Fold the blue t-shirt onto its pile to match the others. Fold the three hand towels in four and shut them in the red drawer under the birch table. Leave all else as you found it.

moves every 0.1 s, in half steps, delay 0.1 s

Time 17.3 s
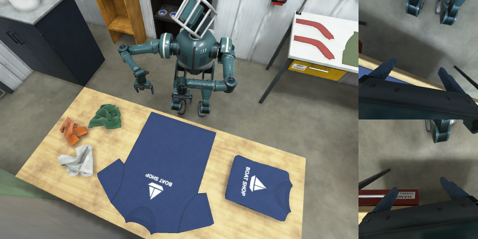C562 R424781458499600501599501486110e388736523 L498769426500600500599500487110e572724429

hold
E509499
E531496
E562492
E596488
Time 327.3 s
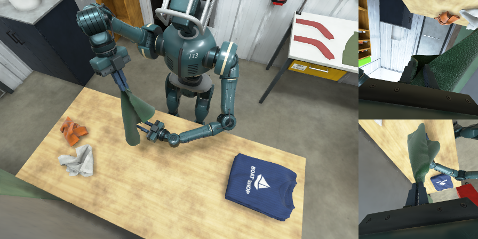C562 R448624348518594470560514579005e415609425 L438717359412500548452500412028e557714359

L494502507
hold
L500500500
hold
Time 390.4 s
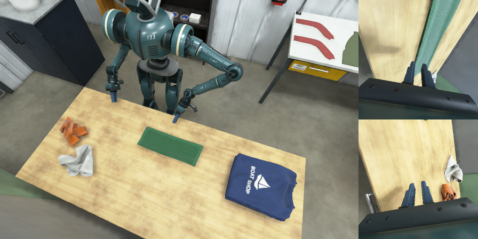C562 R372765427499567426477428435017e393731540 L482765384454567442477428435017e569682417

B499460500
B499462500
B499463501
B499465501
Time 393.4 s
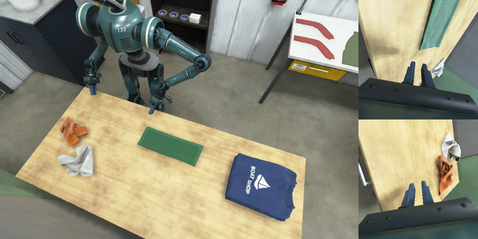C562 R332765442499568427477429434020e350731555 L443765400454567442477428435017e527682434

R467478469515512490506
R459476464519514489500
R453476458520516486506
R453478458522516485500
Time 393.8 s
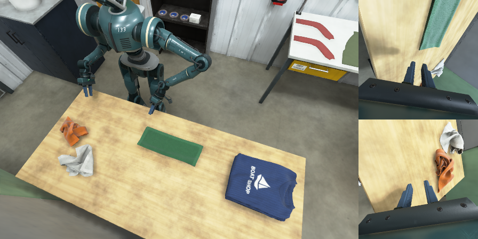C562 R326760436498575434467437430030e346738543 L443765400454567442477428435017e527682434

R454484460523518487505
R457490461521518488500
R459496462520518486504e444494425
R459502464518520487500e435484438
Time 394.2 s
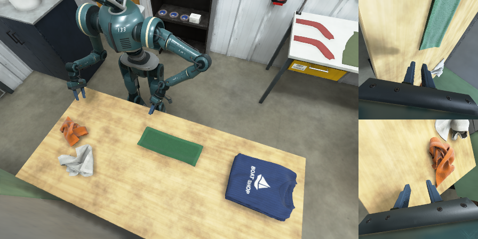C562 R316756427498585447452453426042e337741522 L443765400454567442477428435017e527682434

R457506465516522488505e438480445
R459508464514524489500e448480447
R459506464514524489504e453478447
R462508467514524489500e458474449
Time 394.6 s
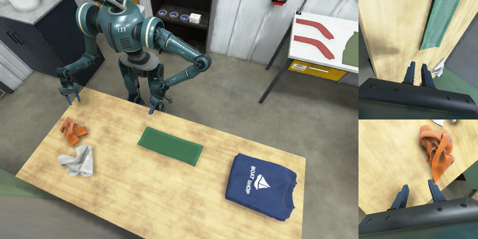C562 R307757420499591458436467430051e324738510 L443765400454567442477428435017e527682434

R462510467514524489504e461472450
R460512468514524489500e461470452
R463514469514524489505e466468452
R465514468514524489500e469466450
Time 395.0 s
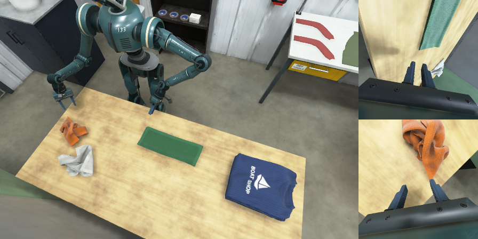C562 R299759413501595468422481440059e315732499 L443765400454567442477428435017e527682434

R467516467514524489500e473466449
R467520465514522489500e477464447
R467526465514522491500e482462449
R469544464512522497500e486462449
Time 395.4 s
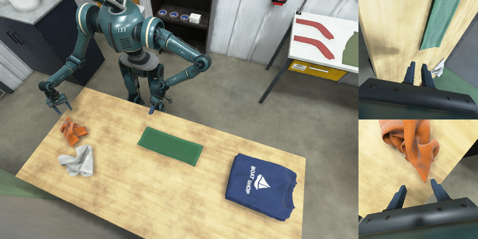C562 R292763405505598479412494453064e310725488 L443765400454567442477428435017e527682434

R472560465510520497503e497468448
R480564476508514498500
R491556491504508500500
R499546498
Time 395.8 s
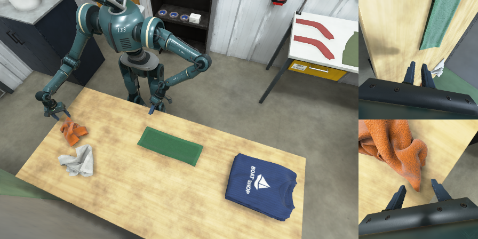C562 R286773399505599486406501466067e309718477 L443765400454567442477428435017e527682434

R500532500
R500518500
hold
hold
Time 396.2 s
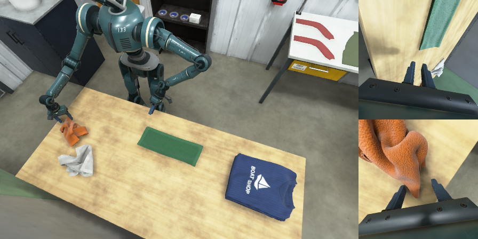C562 R286781398505599487406500467067e310718475 L443765400454567442477428435017e527682434

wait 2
R500502500
R500504500
R500506500
R500504500
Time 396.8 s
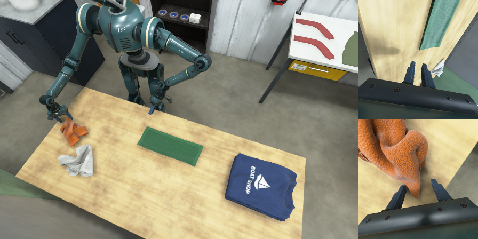C562 R286781399505599487406500467067e310718475 L443765400454567442477428435017e527682434

R500504500
R500506500
R500506500
hold
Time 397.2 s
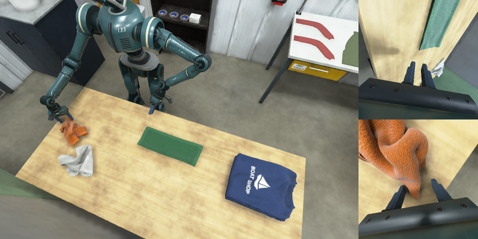C562 R286782399505599487406500467067e311718475 L443765400454567442477428435017e527682434

hold
hold
R500502500
R500504500
R500506500
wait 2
